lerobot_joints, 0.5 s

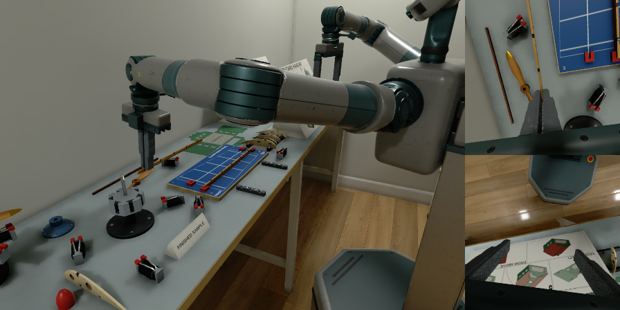R joints 112 31 -79 119 -62 100 -88, 443 -100 189, 0 0 -100, 0 100 0, 128. L joints -9 104 9 90 101 -82 111, 496 685 78, 14 5 -99, -94 -30 -15, 4. Torso joints 511. Base. Camera -238 1002 433, 69 -60 -40, -66 -75 -2
{"right_j1.pos": 112.2, "right_j2.pos": 30.8, "right_j3.pos": -78.9, "right_j4.pos": 118.7, "right_j5.pos": -62.0, "right_j6.pos": 99.6, "right_j7.pos": -87.8, "right_grip.pos": 100, "left_j1.pos": -8.6, "left_j2.pos": 104.2, "left_j3.pos": 8.7, "left_j4.pos": 90.3, "left_j5.pos": 100.7, "left_j6.pos": -81.7, "left_j7.pos": 110.6, "left_grip.pos": 3, "t1.pos": 510.9, "forward.pos": 0.0, "left.pos": 0.0, "turn_left.pos": 0.0}

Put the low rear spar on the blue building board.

{"right_j1.pos": 112.3, "right_j2.pos": 30.8, "right_j3.pos": -78.9, "right_j4.pos": 118.6, "right_j5.pos": -62.0, "right_j6.pos": 99.7, "right_j7.pos": -87.8, "right_grip.pos": 100, "left_j1.pos": 1.4, "left_j2.pos": 101.1, "left_j3.pos": 3.4, "left_j4.pos": 109.5, "left_j5.pos": 101.9, "left_j6.pos": -90.4, "left_j7.pos": 126.2, "left_grip.pos": 0, "t1.pos": 510.1, "forward.pos": 0.0, "left.pos": 0.0, "turn_left.pos": 0.0}
